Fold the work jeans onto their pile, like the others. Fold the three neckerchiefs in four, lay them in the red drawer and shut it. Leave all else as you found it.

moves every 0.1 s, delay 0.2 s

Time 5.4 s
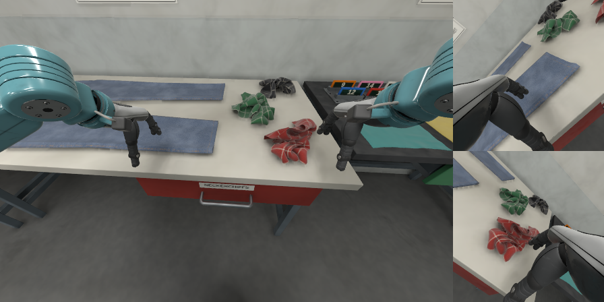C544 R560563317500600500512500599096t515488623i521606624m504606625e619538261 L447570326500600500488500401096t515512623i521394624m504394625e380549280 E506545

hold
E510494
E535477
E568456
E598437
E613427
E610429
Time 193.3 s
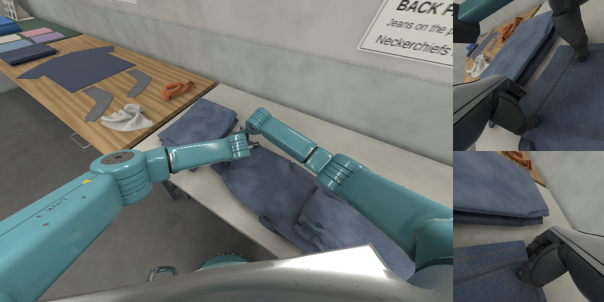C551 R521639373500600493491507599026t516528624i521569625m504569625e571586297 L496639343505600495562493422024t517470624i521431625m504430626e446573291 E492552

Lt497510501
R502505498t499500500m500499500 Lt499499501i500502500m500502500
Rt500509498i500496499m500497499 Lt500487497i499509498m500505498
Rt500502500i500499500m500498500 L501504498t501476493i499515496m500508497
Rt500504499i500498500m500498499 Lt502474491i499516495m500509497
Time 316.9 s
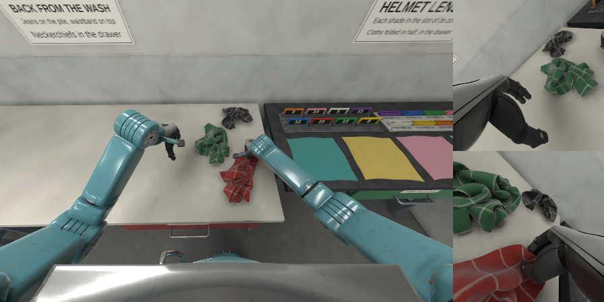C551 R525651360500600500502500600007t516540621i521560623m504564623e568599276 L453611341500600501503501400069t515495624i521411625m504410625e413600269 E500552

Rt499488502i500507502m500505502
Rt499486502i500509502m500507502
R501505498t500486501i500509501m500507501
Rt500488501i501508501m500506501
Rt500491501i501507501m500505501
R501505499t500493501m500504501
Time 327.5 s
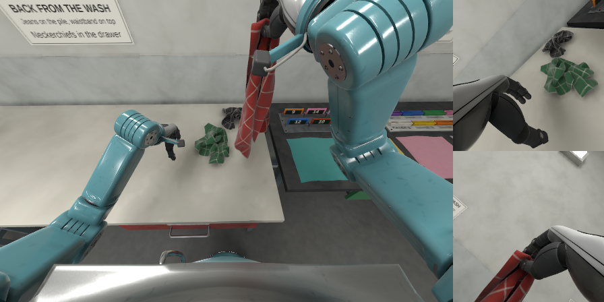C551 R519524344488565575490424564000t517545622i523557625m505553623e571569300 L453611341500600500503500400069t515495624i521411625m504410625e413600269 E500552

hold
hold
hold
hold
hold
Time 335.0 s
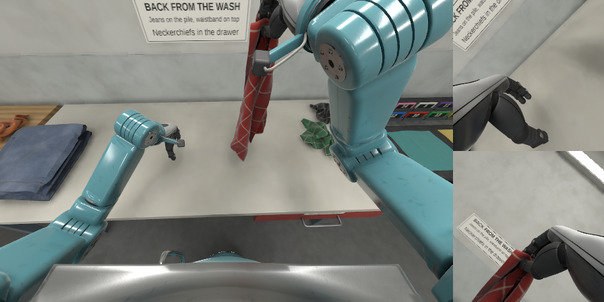C551 R519524344488565575490424564000t517545622i523557625m505553623e572569300 L453611341500600500503500400069t515495624i521411625m504410625e413600269 E500552

B499516500
R503500500 B500509500
hold
hold
hold
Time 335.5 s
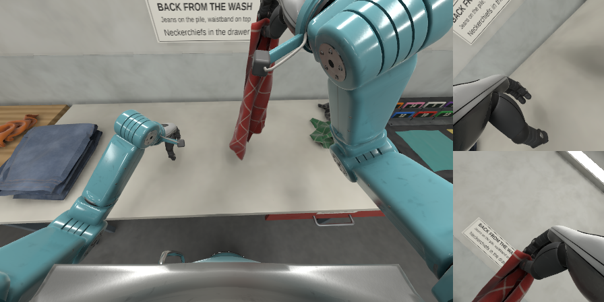C551 R519524344488565575490424564000t517545622i523557625m505553623e571569300 L453611341500600501503500400069t515495624i521411625m504410625e413600269 E500552

hold
hold
hold
hold
hold
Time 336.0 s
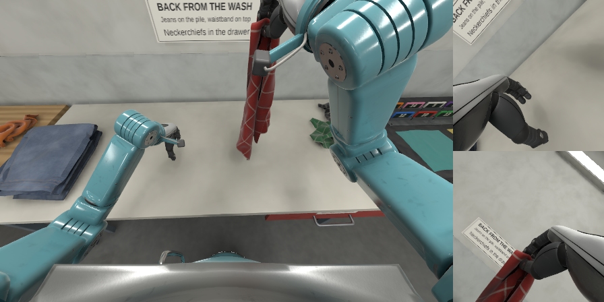C551 R519524344488565575490424564000t517545622i523557625m505553623e571569300 L453611341500600500503500400069t515495624i521411625m504410625e413600269 E500552

hold
hold
hold
hold
E500496
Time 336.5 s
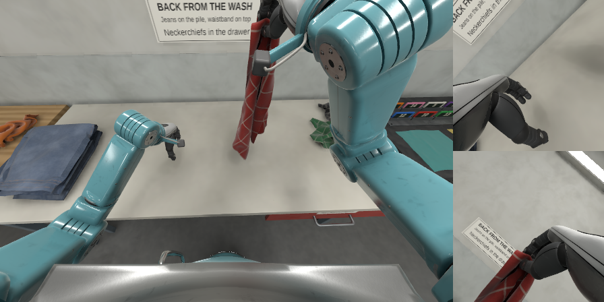C551 R519524344488565575490424564000t517545622i523557625m505553623e571569300 L453611341500600500503500400069t515495624i521411625m504410625e413600269 E500552

E500481
E500463
E500457
hold
hold
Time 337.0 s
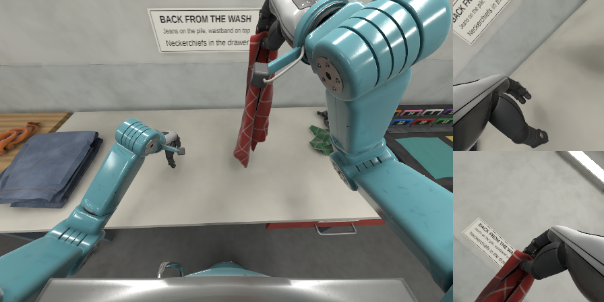C548 R519525343488565575490424564000t517545622i523557625m505553623e571570299 L453612340500600500503500400069t515495624i521411625m504410625e413601268 E500548

hold
hold
hold
hold
hold
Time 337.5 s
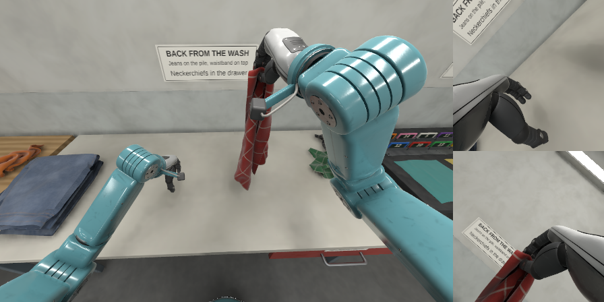C542 R519527342488565575490424564000t517545622i523557625m505553623e571572298 L453614339500600500503500400069t515495624i521411625m504410625e413603267 E500542

hold
hold
hold
hold
hold
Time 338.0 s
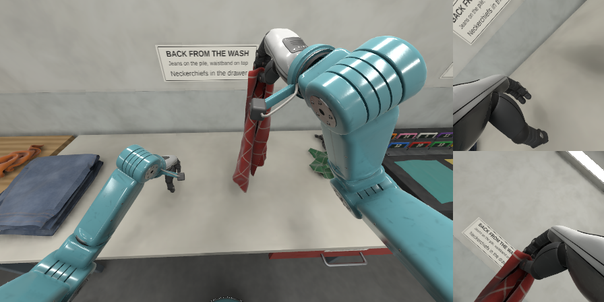C542 R519527342488565575490424564000t517545622i523557625m505553623e571572298 L453614339500600500503500400069t515495624i521411625m504410625e413603267 E500542

hold
hold
hold
hold
hold
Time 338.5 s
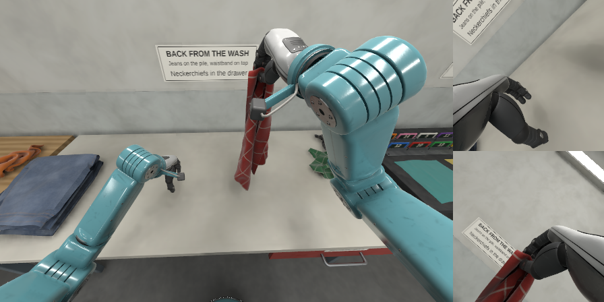C542 R519527342488565575490424564000t517545622i523557625m505553623e571572298 L453614339500600500503500400069t515495624i521411625m504410625e413603267 E500542

hold
hold
hold
hold
hold
hold
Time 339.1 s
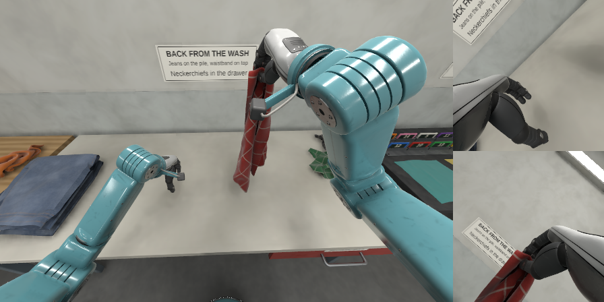C542 R519527342488565575490424564000t517545622i523557625m505553623e571572298 L453614339500600500503500400069t515495624i521411625m504410625e413603267 E500542

hold
hold
hold
hold
hold
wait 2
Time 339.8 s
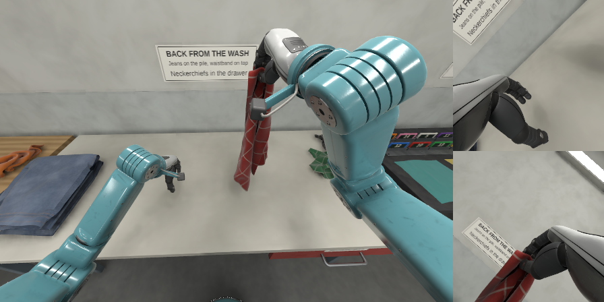C542 R519527342488565575490424564000t517545622i523557625m505553623e571572298 L453614339500600500503500400069t515495624i521411625m504410625e413603267 E500542

hold
hold
hold
hold
hold
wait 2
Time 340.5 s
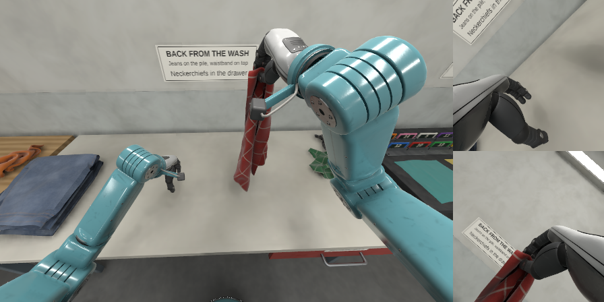C542 R519527342488565575490424564000t517545622i523557625m505553623e571572298 L453614339500600500503500400069t515495624i521411625m504410625e413603267 E500542

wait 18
L503499501500500496500
L507497503500501493500m500501500
L510496504500501489500
L512496505500501487500
L513496505499502485500
L513496506499502485500t500499500
